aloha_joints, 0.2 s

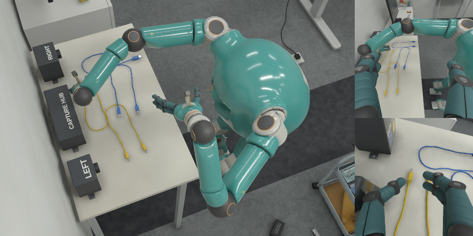R joints 112 43 -94 54 -111 108 23, 633 -344 58, -11 -73 -68, -97 -6 22, 33, tips 0 -26 146, 12 25 147, -12 25 147. L joints 92 54 -3 119 -64 83 -93, 368 45 383, -2 -88 -47, -100 6 -7, 126, tips 0 75 145, 12 -74 147, -12 -74 147. Torso joints 392. Base. Camera 696 732 1621, -21 -43 -88, -92 39 3
[1.597, 0.944, -0.048, 2.077, -1.116, 1.456, -1.631, 1.00, 0.000, 0.075, 0.145, 0.012, -0.074, 0.147, -0.012, -0.074, 0.147, 1.957, 0.749, -1.633, 0.943, -1.943, 1.891, 0.401, 0.26, 0.000, -0.026, 0.146, 0.012, 0.025, 0.147, -0.012, 0.025, 0.147, 0.392, 0.000, 0.000, 0.000]

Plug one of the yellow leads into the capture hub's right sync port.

[1.598, 0.943, -0.050, 2.076, -1.117, 1.455, -1.631, 1.00, 0.000, 0.075, 0.145, 0.012, -0.074, 0.147, -0.012, -0.074, 0.147, 1.936, 0.756, -1.633, 0.918, -1.948, 1.858, 0.379, 0.20, 0.000, -0.020, 0.146, 0.012, 0.020, 0.147, -0.012, 0.020, 0.147, 0.392, 0.000, 0.000, 0.000]
